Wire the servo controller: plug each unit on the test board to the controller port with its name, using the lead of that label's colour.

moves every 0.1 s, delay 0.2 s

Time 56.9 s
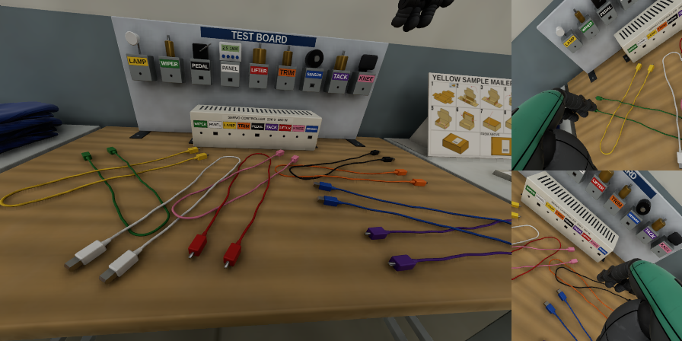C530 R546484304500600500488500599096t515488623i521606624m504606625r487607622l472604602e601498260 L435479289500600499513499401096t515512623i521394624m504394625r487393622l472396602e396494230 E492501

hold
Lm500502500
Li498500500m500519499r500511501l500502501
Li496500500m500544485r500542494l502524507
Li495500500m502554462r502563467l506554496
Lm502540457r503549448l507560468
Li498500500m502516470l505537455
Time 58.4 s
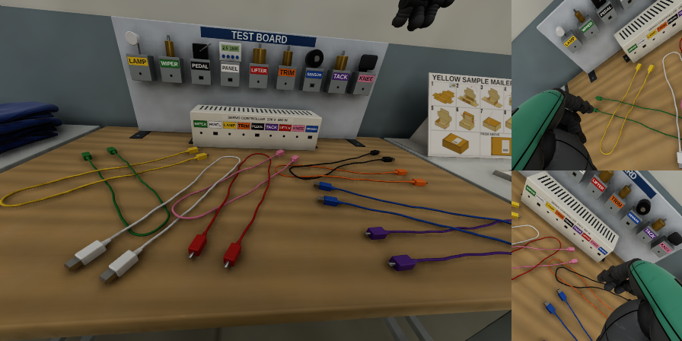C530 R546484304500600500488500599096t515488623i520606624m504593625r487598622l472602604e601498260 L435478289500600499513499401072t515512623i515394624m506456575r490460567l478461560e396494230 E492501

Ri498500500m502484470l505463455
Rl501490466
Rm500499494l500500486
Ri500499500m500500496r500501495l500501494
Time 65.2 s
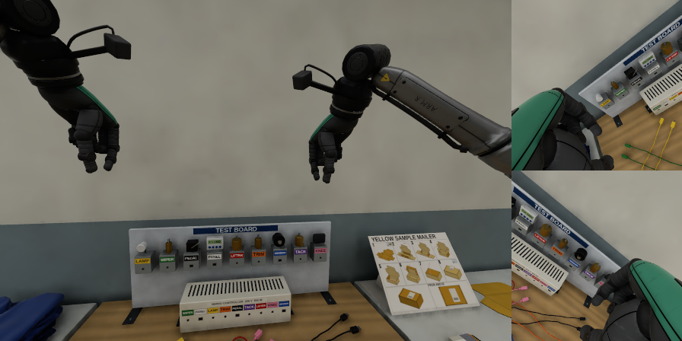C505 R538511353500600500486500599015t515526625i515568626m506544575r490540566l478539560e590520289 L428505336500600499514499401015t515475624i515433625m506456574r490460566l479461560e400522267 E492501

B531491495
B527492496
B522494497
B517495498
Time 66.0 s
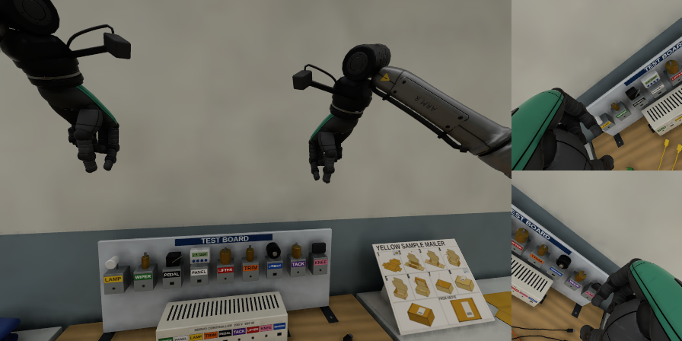C505 R538511353500600500486500599015t515526625i515568626m506544575r490540566l478539560e591520291 L427505336500600499514499401015t515475624i515433625m506456574r490460566l479461560e400522268 E492501

hold
hold
hold
hold
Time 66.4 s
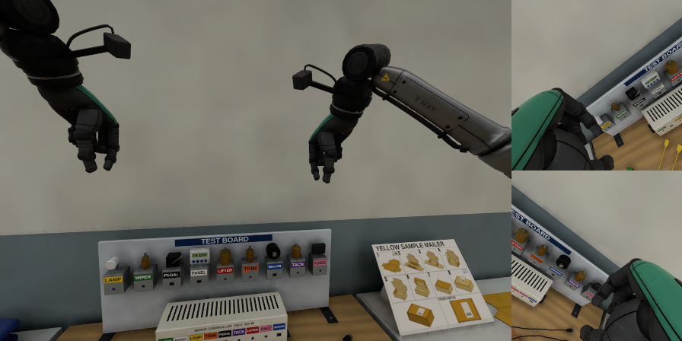C505 R538510353500600500486500599015t515526625i515568626m506544575r490540566l478539560e591520292 L427505336500600499514499401015t515475624i515433625m506456574r490460566l479461560e400522270 E492501

E502512
E507538
E514572
E520601
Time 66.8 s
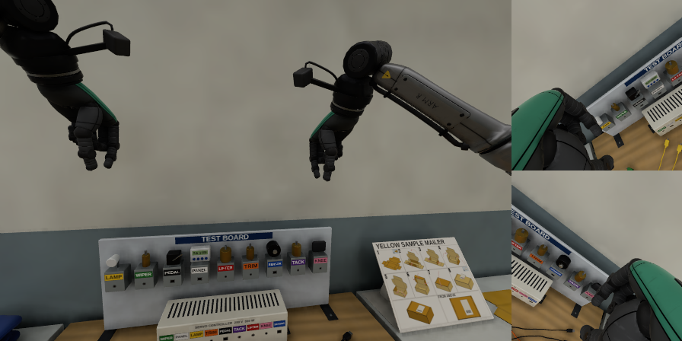C506 R538510353500600500487500599015t515526625i515568626m506544575r490540566l478539560e591519291 L428505336500600499513499401015t515475624i515433625m506456574r490460566l479461560e400522269 E492502

E523618
E522617
E518598
E512565
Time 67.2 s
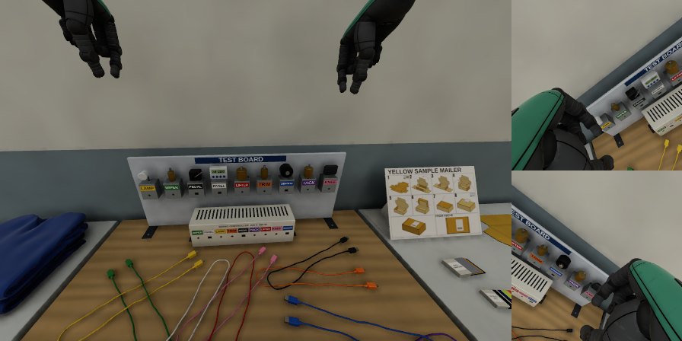C530 R548500349500600500495500600015t515526625i515568626m506544575r490540566l478539560e596510284 L437495341500600499506499400015t515475624i515433625m506456574r490460566l479461560e404512277 E497526

hold
hold
hold
hold
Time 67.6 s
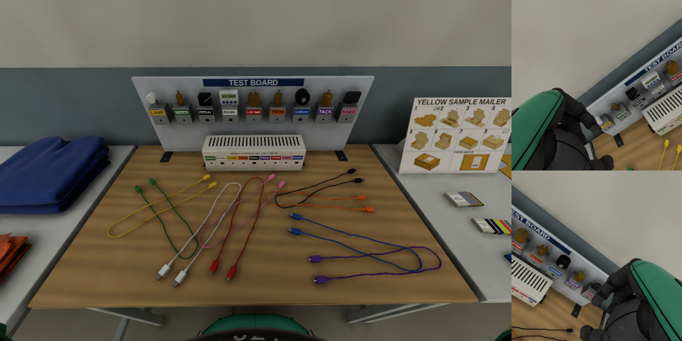C546 R554494349500600500500500600015t515526625i515568626m506544575r490540566l478539560e599504281 L443489347500600499500499400015t515475624i515433625m506456574r490460566l479461560e407506285 E500543

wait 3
L500500500500501500500
L500503501499503500500
L501508502499505501500
L501513504498509501500
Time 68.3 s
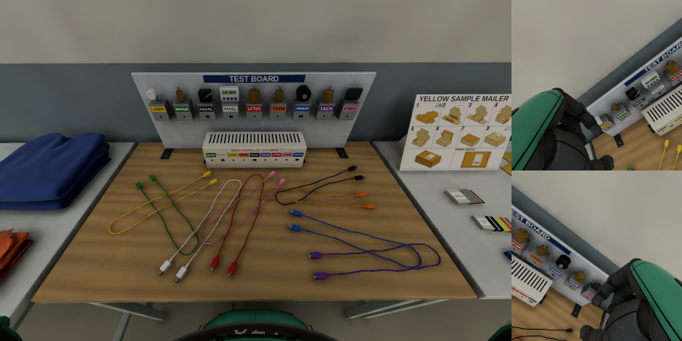C547 R555494349500600500500500600015t515526625i515568626m506544575r490540566l478539560e599504281 L443489347499600499500499400015t515475624i515433625m506456574r490460566l479461560e407506285 E500543

L501518506498513501500e498516506
L501522507498516501500
L501527508498519501500
L500531508498521501500e495524505
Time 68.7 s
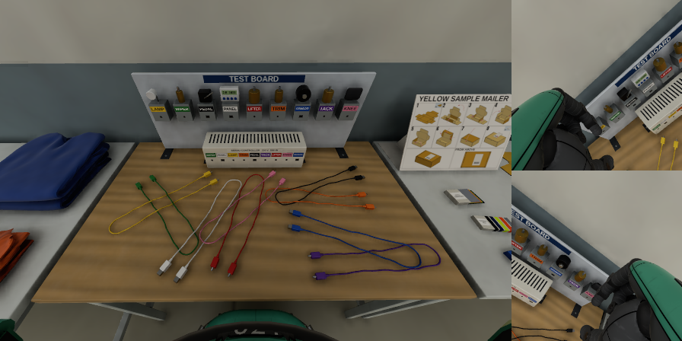C547 R555494349500600500500500600015t515526625i515568626m506544575r490540566l478539560e599504281 L443493348498600497489497401015t515475624i515433625m506456574r490460566l479461560e406510286 E500543

L499534508499523500500e495529505
L499537507500526499500e494531503
L497541507501527499500e494536501
L496541507503527497500e493536498
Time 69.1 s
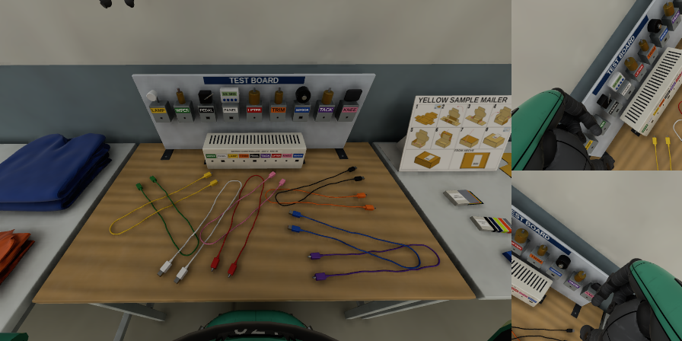C547 R555494349500600500500500600015t515526625i515568626m506544575r490540566l478539560e599504281 L443508352495600496457494410015t515475624i515433625m506456574r490460566l479461560e404521288 E500543

L495543505505528496500e491536494
L494546503508528496500e492541492
L492544502510527495500e492540489
L490545502512525495500e491538485
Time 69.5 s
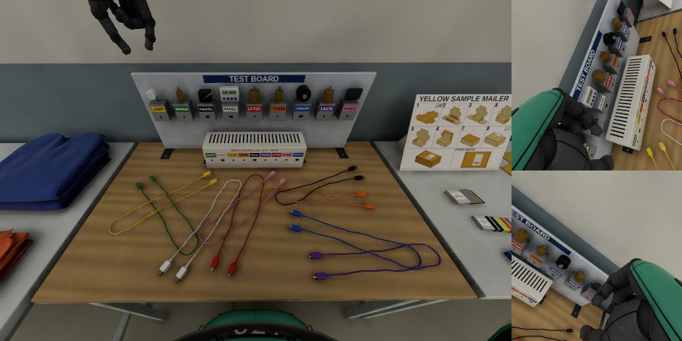C547 R555494349500600500500500600015t515526625i515568626m506544575r490540566l478539560e599504281 L442526355498600501424499435015t515475624i515433625m506456574r490460566l479461560e401536287 E500543

L488544500514523494500e491538481
L487543498516522494500e492537478
L486542497518520495500e492534475
L484539495520517496500e491531472
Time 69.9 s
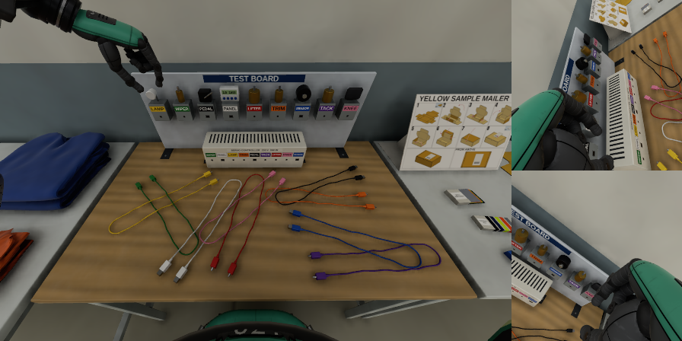C547 R555494349500600500500500600015t515526625i515568626m506544575r490540566l478539560e599503281 L438545356510598518406515469015t515475624i515433625m506456574r490460566l479461560e397553281 E500543

L483536494521514497500
L482534493521512497500
L480530492521510499500e492520468
L480527491521509500500e492515468
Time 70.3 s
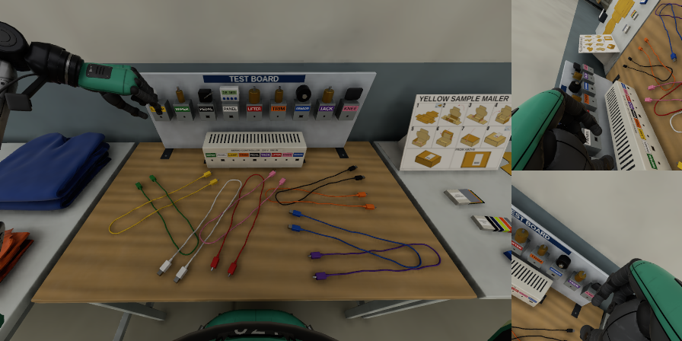C547 R555494349500600500500500600015t515526625i515568626m506544575r490540566l478539560e599504281 L432562355524588541403526501015t515475624i515433625m506456574r490460566l479461560e393567269 E500543

L481523490521507502500e492512469
L481520489520505503500e493510469
L481517489519504504500e494507471
L482514490518504504500e494504474
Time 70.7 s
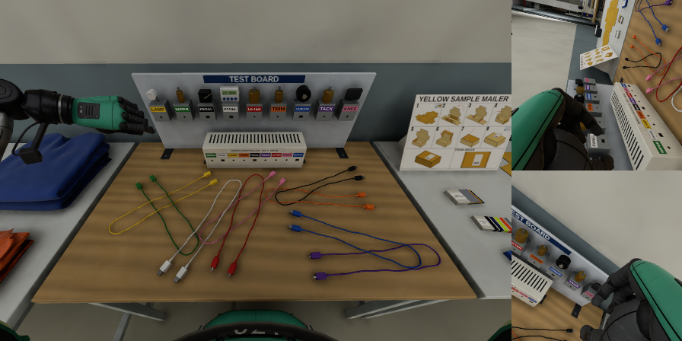C547 R555494349500600500500500600015t515526625i515568626m506544575r490540566l478539560e599504281 L424573352531571563405522521015t515475624i515433625m506456574r490460566l479461560e390575255 E500543

L484512491516503505500e494502476
L485509492514502505500e495501479
L487506492513502505500e496499481
L489505493511501505500e497499483
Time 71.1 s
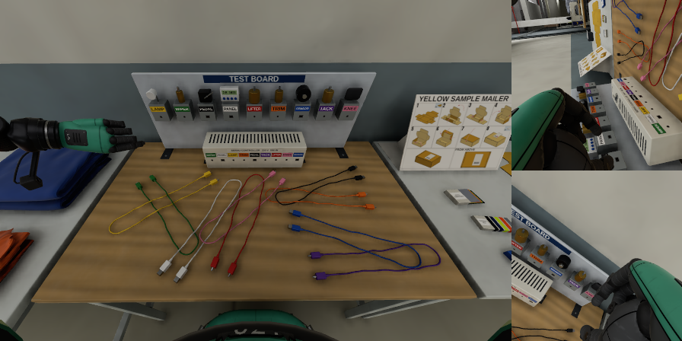C547 R555494349500600500500500600015t515526625i515568626m506544575r490540566l478539560e599504281 L417578349531555577405511530015t515475624i515433625m506456574r490460566l479461560e387577243 E500543

L491504494509501504500e497498486
L493503495507501503500e497498489
L495502496505501503500e498499492
L497501498503500502500e499499495
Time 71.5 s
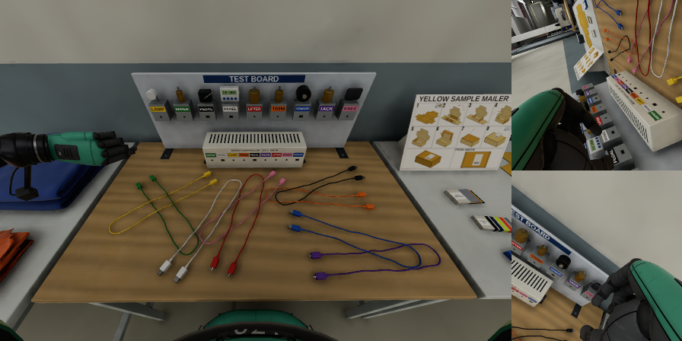C547 R555494349500600500500500600015t515526625i515568626m506544575r490540566l478539560e599504281 L412580346529542586406499533015t515475624i515433625m506456574r490460566l479461560e386577235 E500543

hold
hold
hold
hold
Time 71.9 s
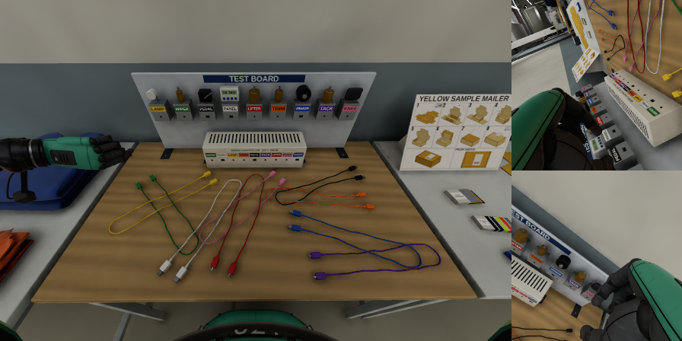C547 R555494349500600500500500600015t515526625i515568626m506544575r490540566l478539560e599503281 L410581345529537588406493533015t515475624i515433625m506456574r490460566l479461560e385576233 E500543

R499500500
R497501500500498502500
R493502501500496504500
R489504501500493506500
R484505501501491509500
R479505501501489513500
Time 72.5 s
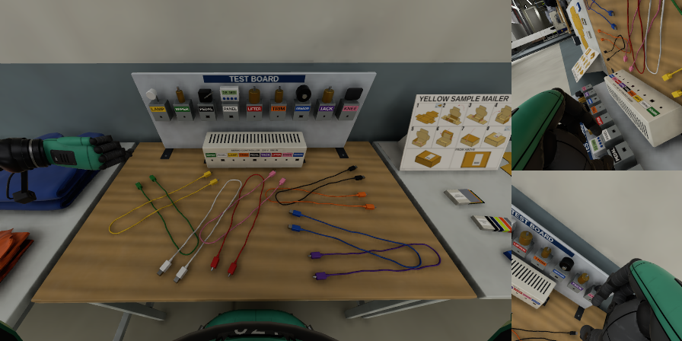C547 R553495349497600500497500600015t515526625i515568626m506544575r490540566l478539560e599504281 L410581345529538588406493533015t515475624i515433625m506456574r490460566l479461560e385576233 E500543

R475505499501487516500e507511500
R472503496501485519500e508513500
R470498493501484522500e509516499
R469493490501484526500e509519500
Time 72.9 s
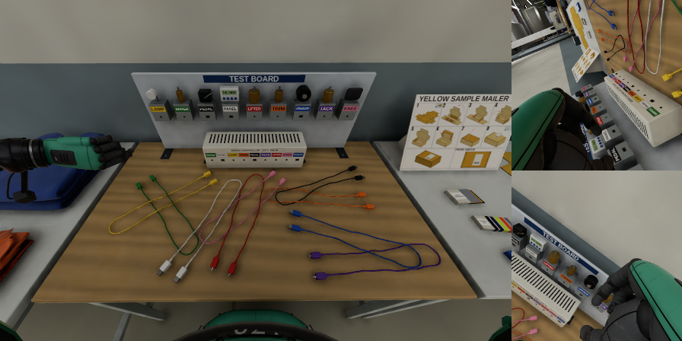C547 R543497350480598500481497598015t515526625i515568626m506544575r490540566l478539560e601509282 L410581345529538588406493533015t515475624i515433625m506456574r490460566l479461560e385576233 E500543

R470488487501484530500e511522498
R474480483500484533500e512524496
R481472481499486536500e512525495
R489464481498488540500e511526495
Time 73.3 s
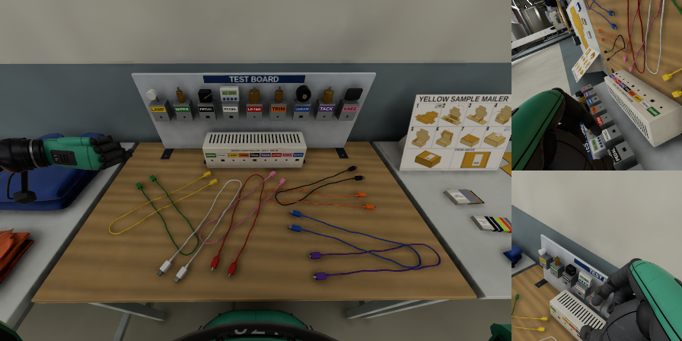C547 R530495346452587494463487592015t515526625i515568626m506544575r490540566l478539560e605517282 L410581345529538588406493533015t515475624i515433625m506456574r490460566l479461560e386576233 E500543

R499458481496490542500e512527492
R512453484494493544500e513525489
R526450489492496546500e513525487
R539454496488499546500e512527486
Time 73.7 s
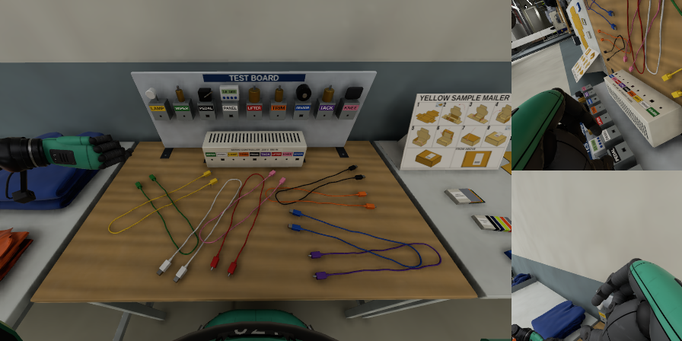C547 R522478336413543477460464584015t515526625i515568626m506544575r490540566l478539560e610527280 L410581344529538588406493534015t515475624i515433625m506456574r490460566l479461560e385576233 E500543

R550458503485501546500e513523482
R560467511482503545500e512521481
R567479520478506543500e512520479
R570492526474508541500e511517478
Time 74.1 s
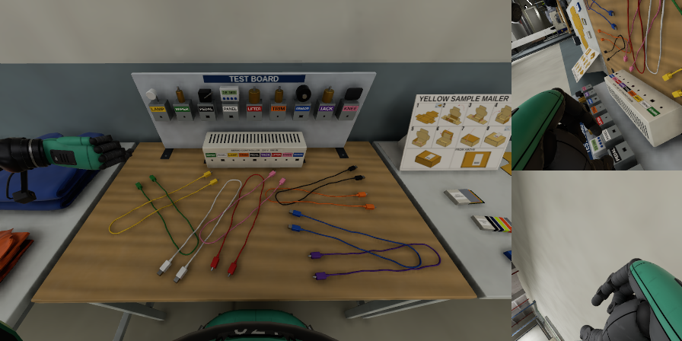C547 R537455334406476474485459590015t515526625i515568626m506544575r490540566l478539560e616537273 L410581345529538588406493534015t515475624i515433625m506456574r490460566l479461560e385576233 E500543

R570507530472509538500e511514477
R567521530469510534500e511511475
R560535529466511530500e509508477
R549548526463511524500e509504476
